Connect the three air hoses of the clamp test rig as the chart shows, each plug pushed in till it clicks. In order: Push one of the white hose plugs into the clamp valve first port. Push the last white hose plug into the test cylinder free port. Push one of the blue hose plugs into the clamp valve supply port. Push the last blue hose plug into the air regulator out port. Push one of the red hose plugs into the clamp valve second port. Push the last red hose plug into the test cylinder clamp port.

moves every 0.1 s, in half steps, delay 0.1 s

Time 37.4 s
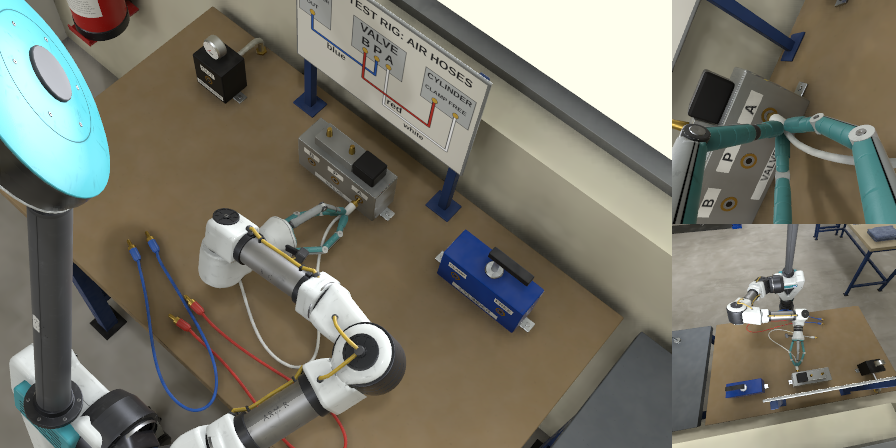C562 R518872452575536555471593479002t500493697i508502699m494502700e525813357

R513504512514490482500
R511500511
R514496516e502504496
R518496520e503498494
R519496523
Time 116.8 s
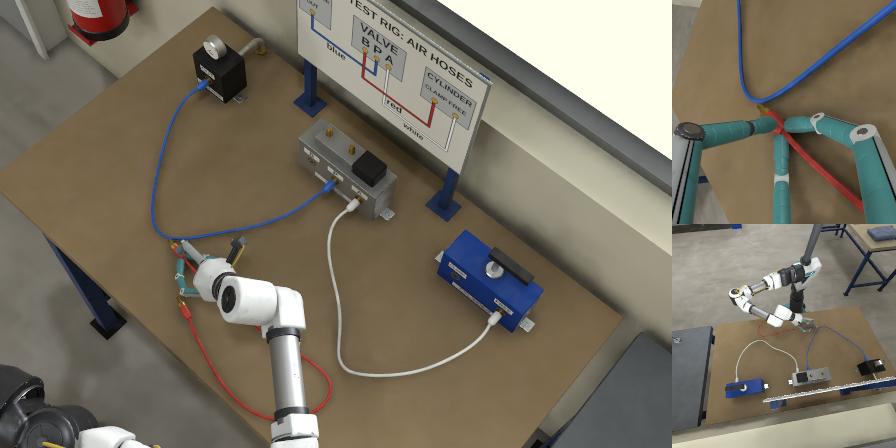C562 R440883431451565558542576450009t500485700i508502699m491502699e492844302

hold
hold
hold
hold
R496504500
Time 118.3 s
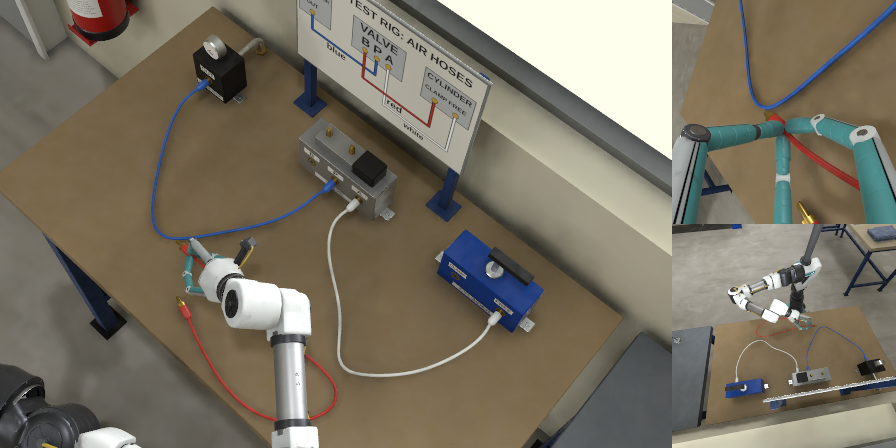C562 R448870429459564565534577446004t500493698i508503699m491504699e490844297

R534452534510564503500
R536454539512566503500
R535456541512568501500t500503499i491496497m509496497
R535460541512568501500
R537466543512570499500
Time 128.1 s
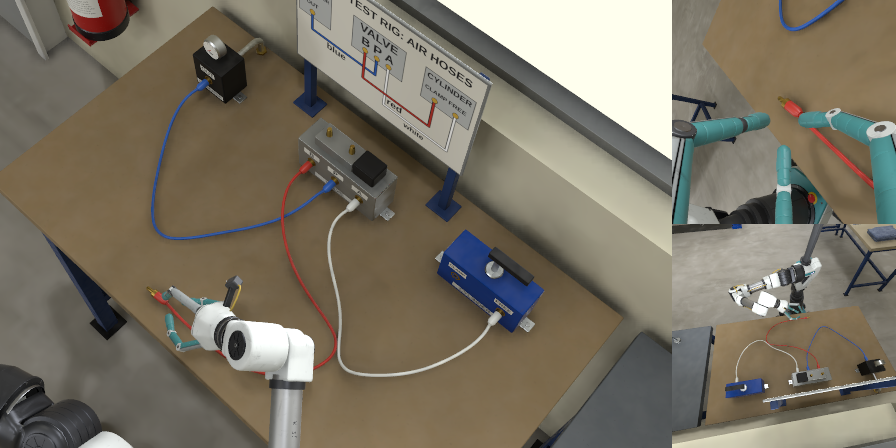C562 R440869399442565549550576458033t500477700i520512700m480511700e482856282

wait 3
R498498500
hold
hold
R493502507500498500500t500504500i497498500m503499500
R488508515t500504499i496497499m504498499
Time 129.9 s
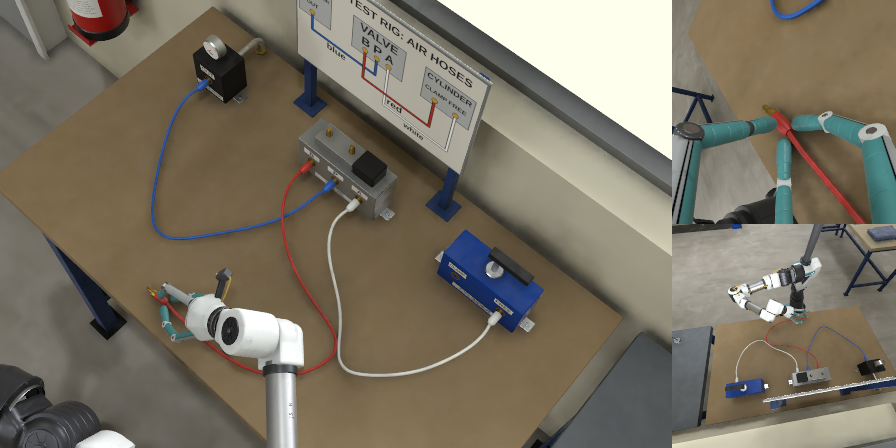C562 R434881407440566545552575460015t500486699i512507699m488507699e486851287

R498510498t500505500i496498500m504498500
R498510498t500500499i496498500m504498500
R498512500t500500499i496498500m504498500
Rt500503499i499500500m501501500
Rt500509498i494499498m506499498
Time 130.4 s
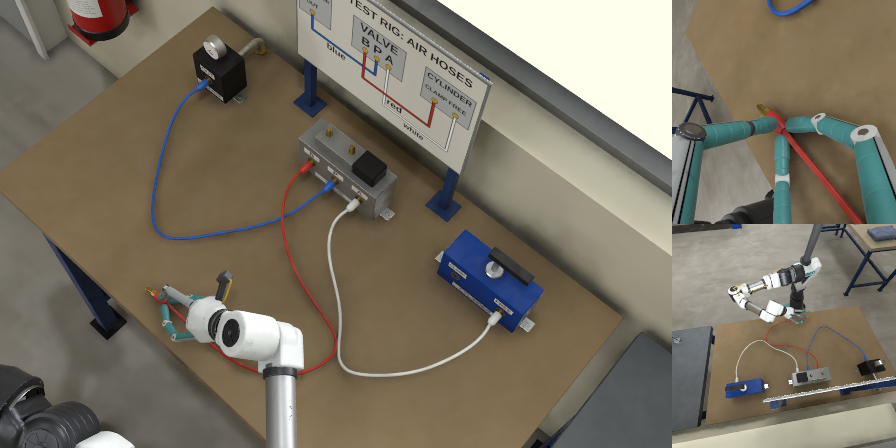C562 R434882407440566546552576460010t500485700i508503699m490503699e485852287

Rt500512497i492498497m509499497
hold
Ri492498497
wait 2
R496502500
R496496500
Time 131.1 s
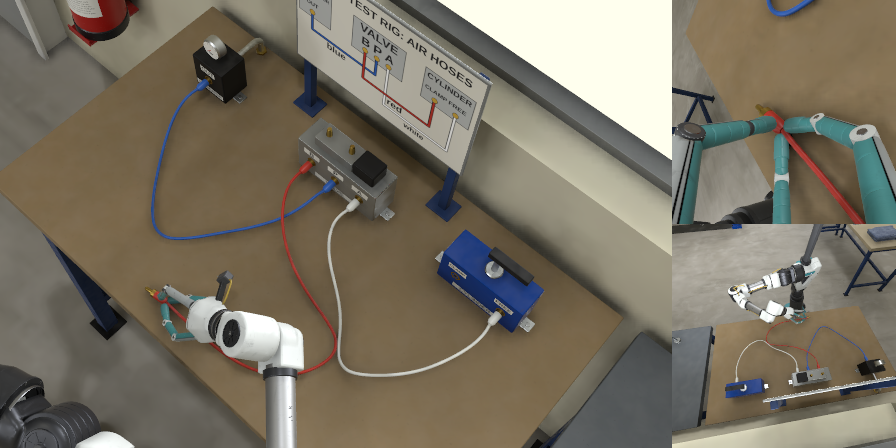C562 R434883407440565546552576460009t500485700i508502699m491502699e485852286

R496482500
R498466500e501502504
R510446497500504500500e501504504
R527434495502512500500
R560436489502524502500t500503499i492496497m508497497
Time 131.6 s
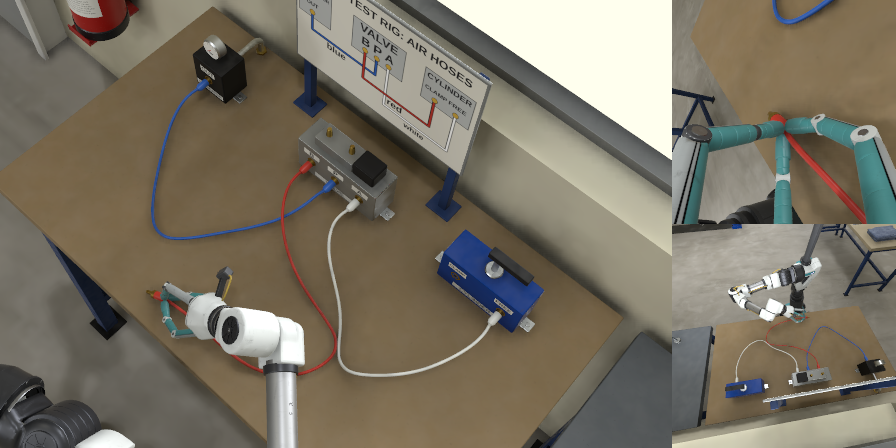C562 R436876407441566547551576459003t500494698i508503699m492503699e486852287

R589442483503536504500t500502500i493497498m507497498
R616450478505546505500e462550447
R630456476507554505500e456554444
R638458477509556505500t500503499i492496497m508497497e458552450
R640460475509558505500t500504499i491496497m509496497e461542457
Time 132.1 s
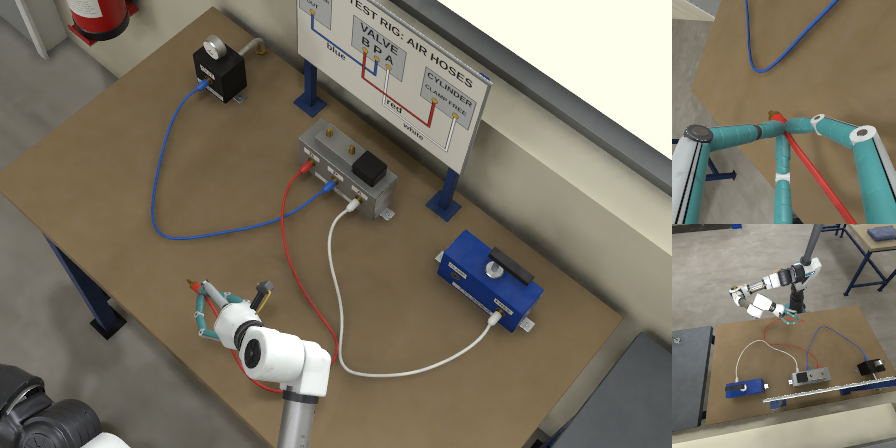C562 R460865405457561566533579449003t500493698i508503699m492503699e479861278

R642460477508558503500e470534468
R642462477508558503500e475524475
R640468479510560501500i490496496e476522479
R640478479510560501500t500504498m510496496e475520475
R640494479510560499500e476518479
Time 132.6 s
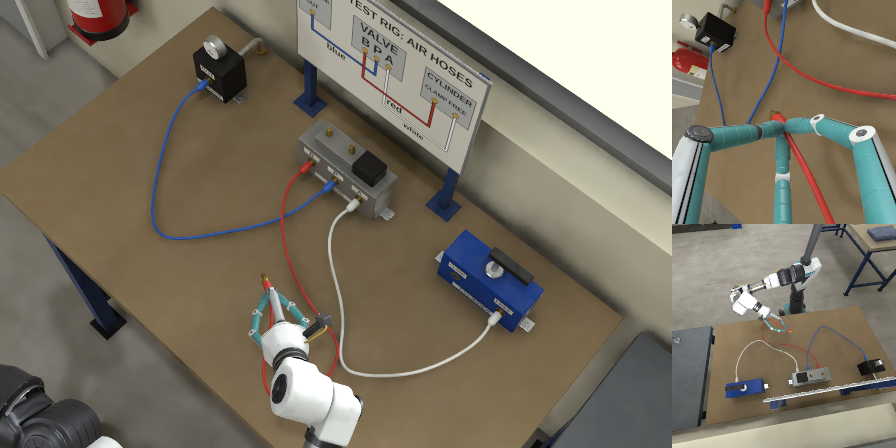C562 R488859401483556581511583445002t500494698i507503699m492503699e474865273

R642506479510560499500t500504499e476518479
R642514479510560497500e480514483
R641518481510560497500e484510486
R641518483510560497500e491500491
R639518485509560495500e499494496
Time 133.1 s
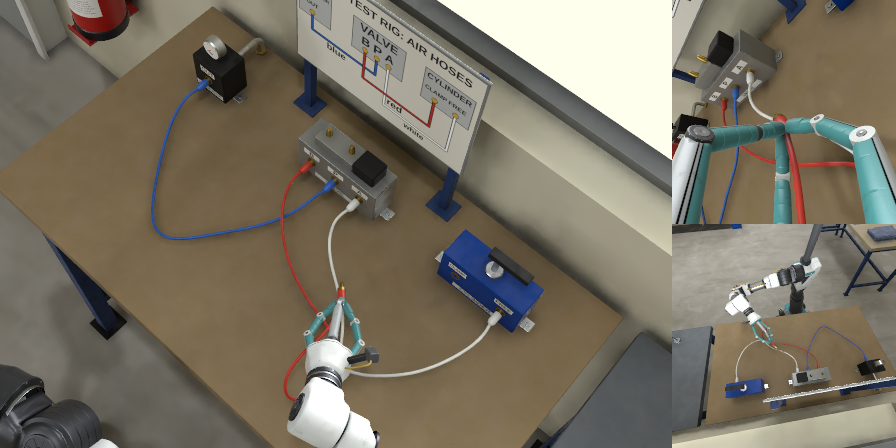C562 R524861398522550584487587452001t500495698i507503699m492503699e469868269

R634520488509558495500e506490503
R626522495507552495500
R606524507507540495500
R584528518505528495500
R563534530502516496500
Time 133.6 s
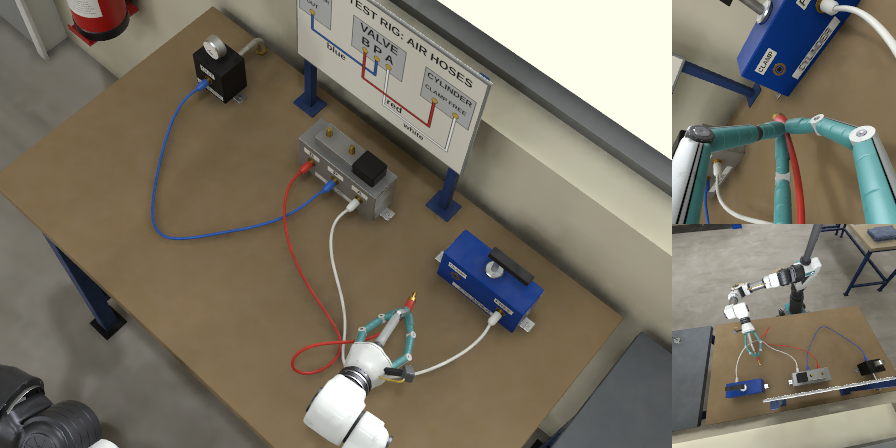C562 R551866397550545574475589463001t500495698i507503699m492503699e472865270

R546532536
R530526532
R519518523
R508508513
hold
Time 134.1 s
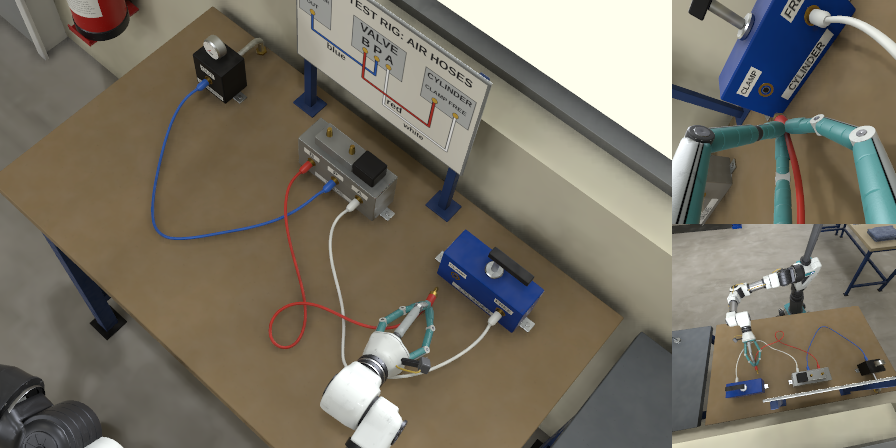C562 R558872402552544573474590464001t500495698i507503699m492503699e476861274

hold
Rt500502499i492496497m508497497
hold
Rt500501500i494497498m506498498
Ri494498498
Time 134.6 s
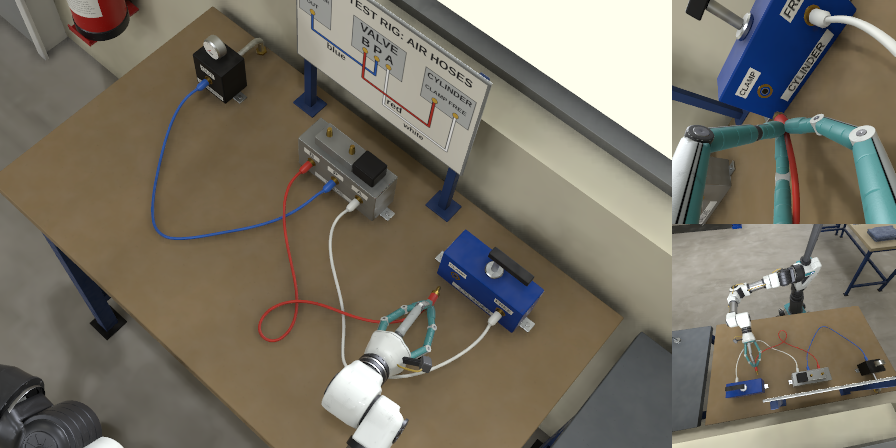C562 R559872403553544573475590464002t500494698i507503699m492503699e476861274

hold
hold
R496496501
Re503508506
hold
R496496500
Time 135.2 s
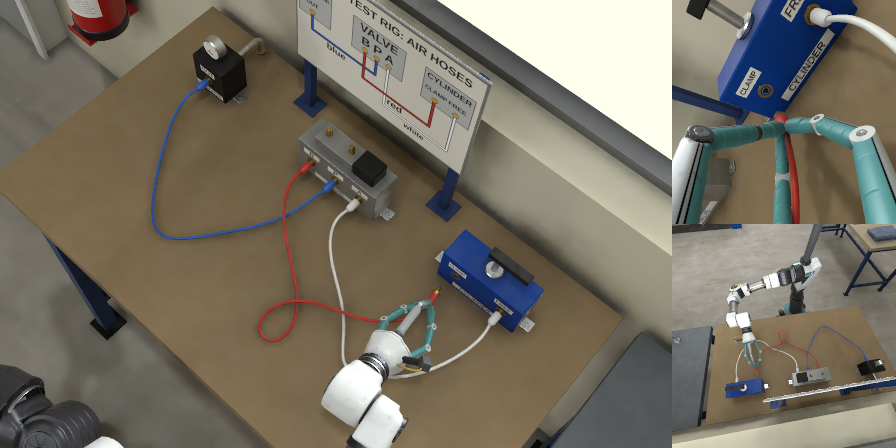C562 R559872403553544573475590464002t500494698i508503699m492503699e476861275

hold
hold
R496500501505506495500
R494504503511510489500
R489510505520518484500
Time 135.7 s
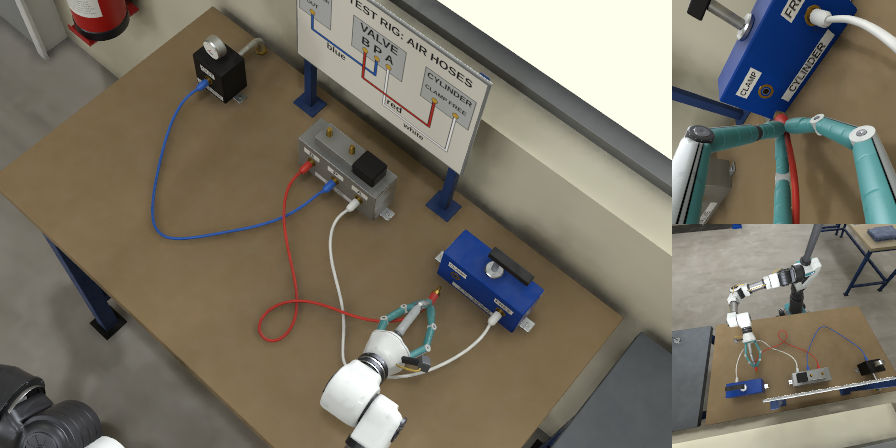C562 R559872403555541572476591467002t500494698i508503699m492503699e476862274

R487512506525522479500
R485512508527522479500
R487508508523518481500
R489502507516512488500
hold
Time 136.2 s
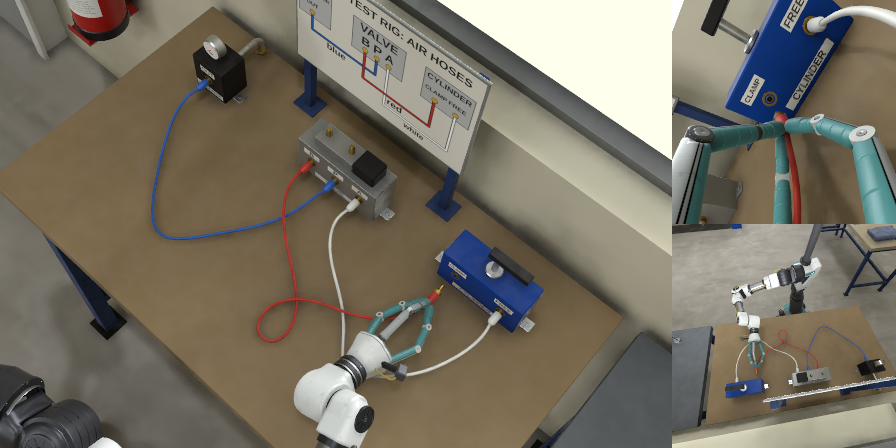C562 R558874404569522569485598484002t500494698i508503699m492503699e472869272

hold
hold
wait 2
R502494500
R508490503500502500500
R513486506e517472512
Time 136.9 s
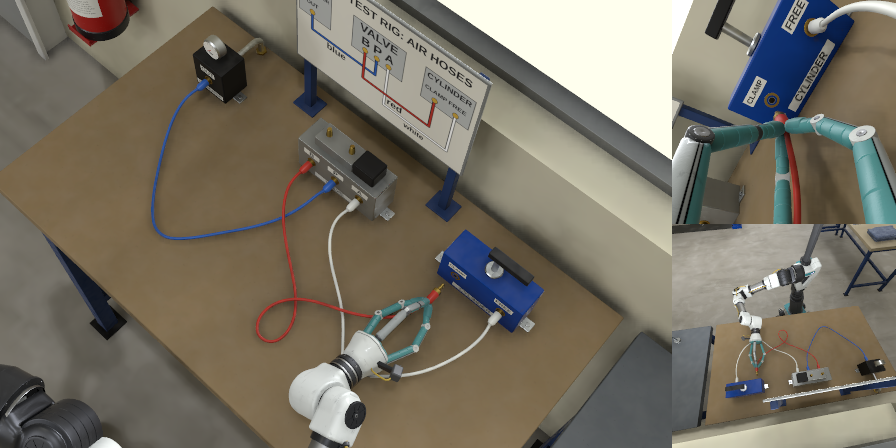C562 R558874404570521568485598486002t500494698i508503699m492503699e473870273

R517484510500504500500
R519486512
R518490516
R516494516
R512494518
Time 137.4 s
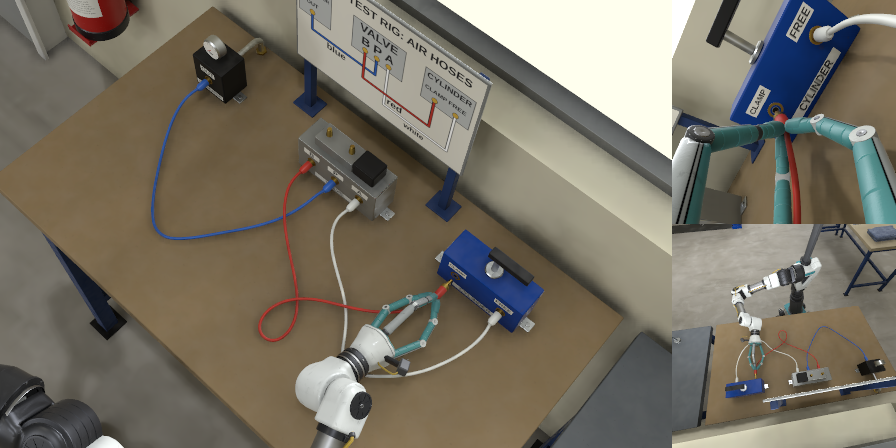C562 R562872406571521567485598486002t500494698i508503699m492503699e476866275

R510496515
R507496511
hold
R500496502
Ri493497498m507498498
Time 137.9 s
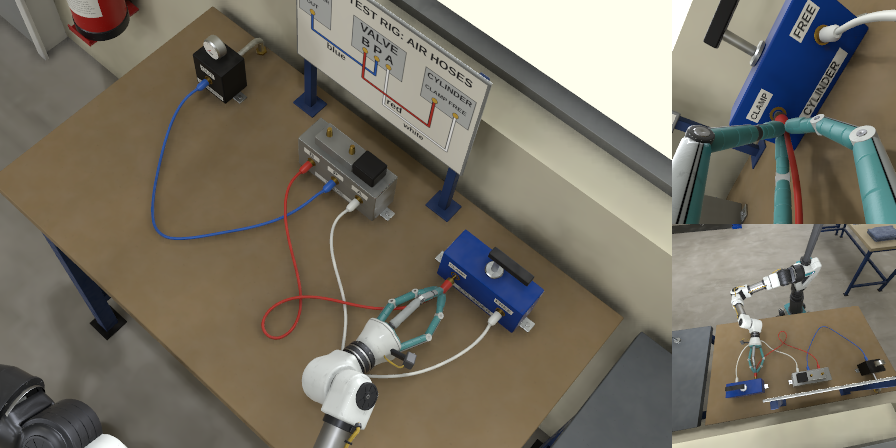C562 R564872409571521567485598486002t500494698i508503699m492503699e478863278

Rt500503499i492497497m508497497
Ri491496497m509496497
Rt500504498i490495496m510496496
R500498502
R501498504t500504499
R503498506
R505496511
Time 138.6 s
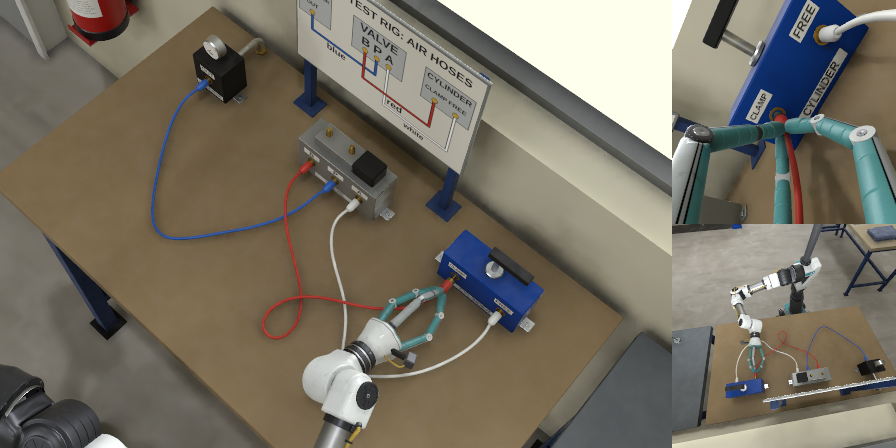C562 R565872409571521567485598486002t500495698i507503699m492503699e478863278

R506496513
R508496515
R508496515
R508496517
R511498522
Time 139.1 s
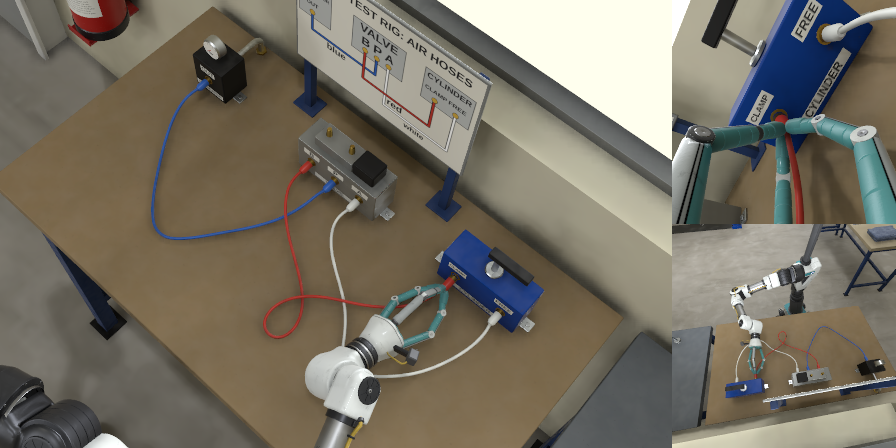C562 R566872411572521567484598486002t500496698i508504699m492504699e480861280

R513498524e518468518
R515498526
R515498524
R515498524
hold
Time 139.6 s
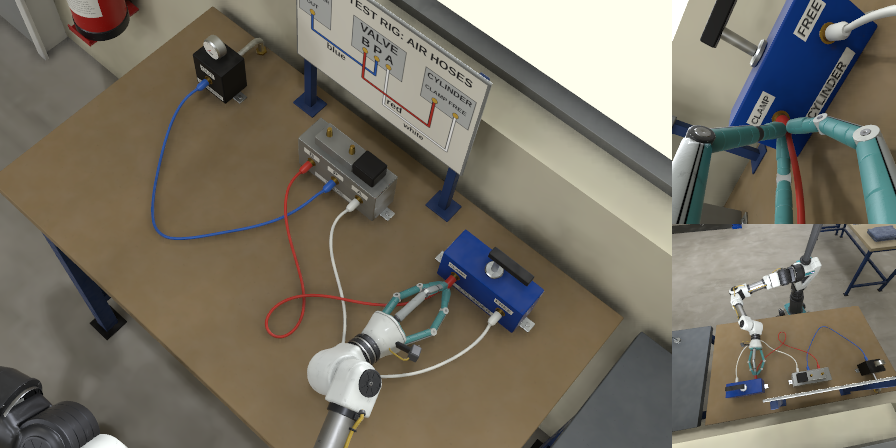C562 R567872412572521566484598486002t500496698i509505698m492504698e481858281

hold
hold
R512500520t500500499i490495498m507495498
R510498517t500492501i498499500m499500500
R507498511t500484502i507505501m491505501
R501496504t500483502i510507502m488508501
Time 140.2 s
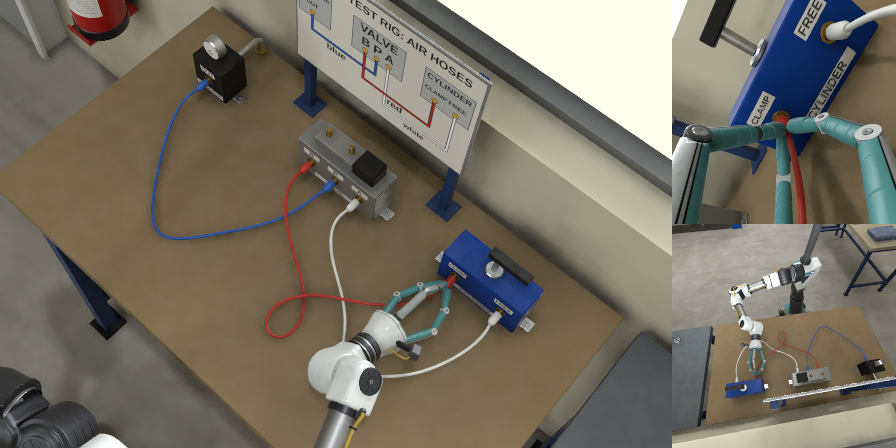C562 R567872413572521566484598486009t500491698i512505698m491504698e482857282

R489492491498498500500t500489501i507507501m490507501
R481482477496498501500i504503500m495503500
R479468475491496509500t500499500m499501500
R479450475484494514500i500499500
R477426471477490521500
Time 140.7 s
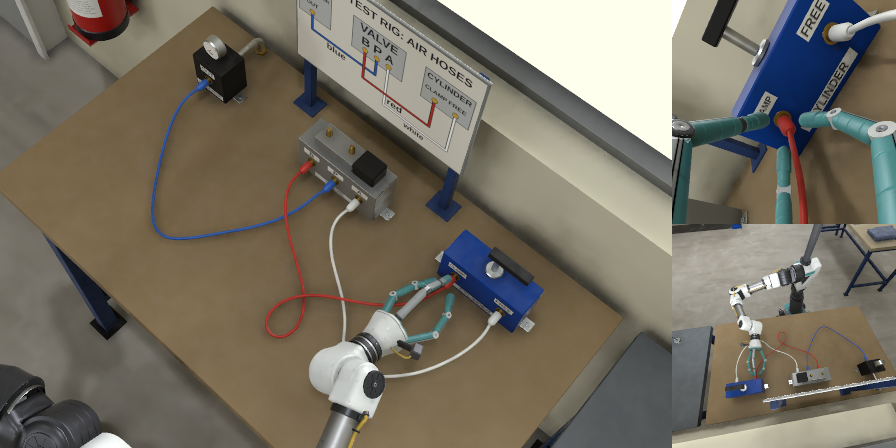C562 R566870412570525567482597482034t500477699i520512699m480512699e481857280

R472410468473488527500t500497500i503501500m497501500
R459400457472488529500t500491500i507505500m492504500
R442398445475488527500t500486500i512507500m488507500
R428396429477492521500e503496504
R420396416479496520500t500495500e503498504
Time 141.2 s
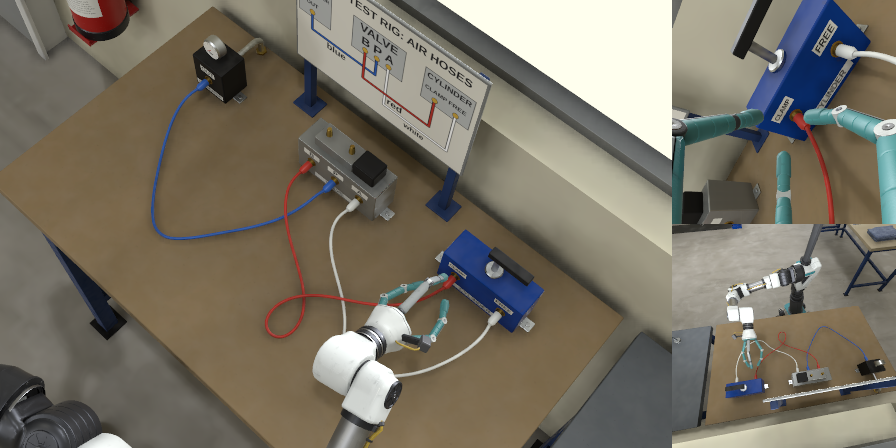C562 R558854403559549565467587464057t500464699i530517699m470517699e482853281

R416398409480500518500e505496505
R418406411482500516500e507488509
R432422427484500512500e509486511
R450444446489500509500
R472466468
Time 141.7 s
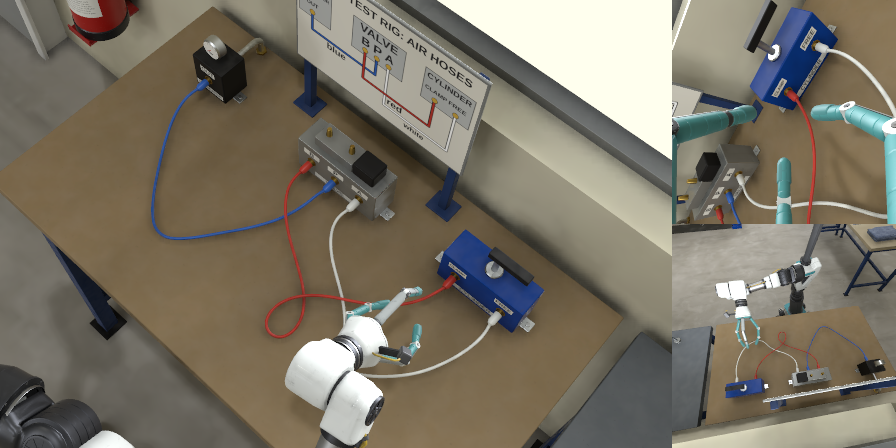C562 R543836386552562559459578453063t500462699i533519699m467519699e483852282

hold
R495492495498502502500
R496496498
hold
hold
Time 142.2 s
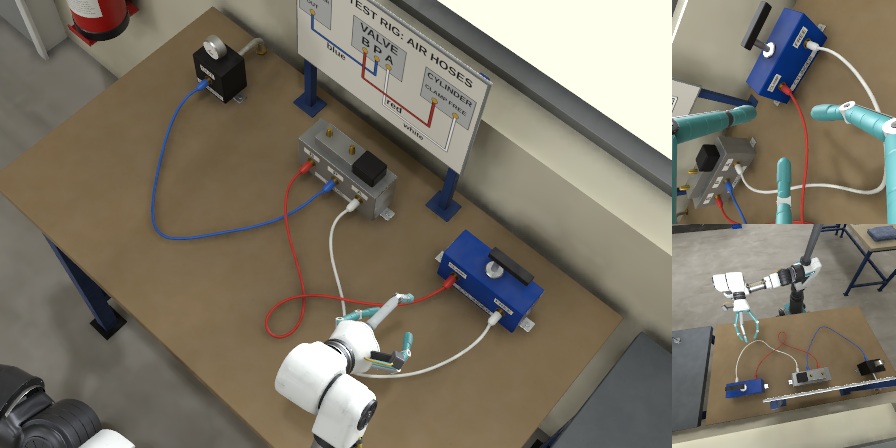C562 R540833383551565557457576452063t500462699i533519699m467519699e483851283

hold
hold
hold
hold
hold
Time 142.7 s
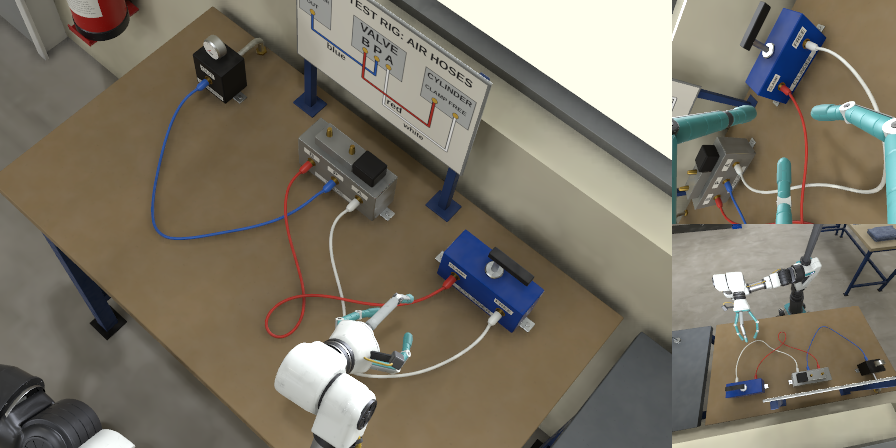C562 R540833383551565557457576452063t500462699i533519699m467519699e483851283

hold
hold
hold
hold
hold
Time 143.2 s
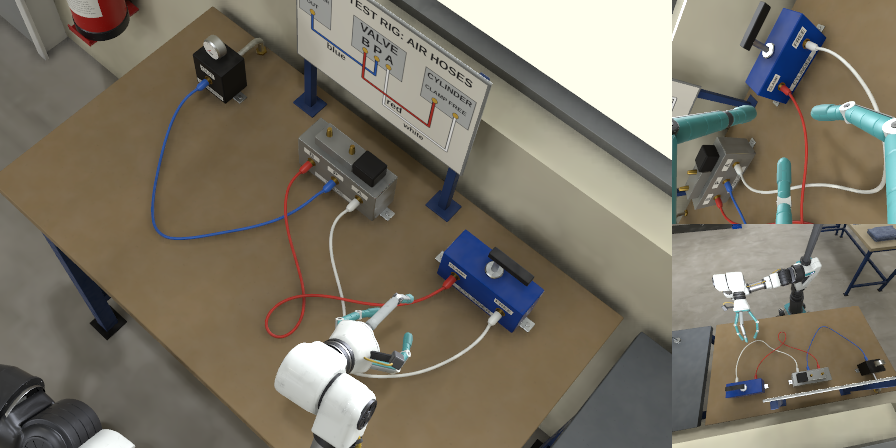C562 R540833383551565557457576452063t500462699i533519699m467519699e483851283

done
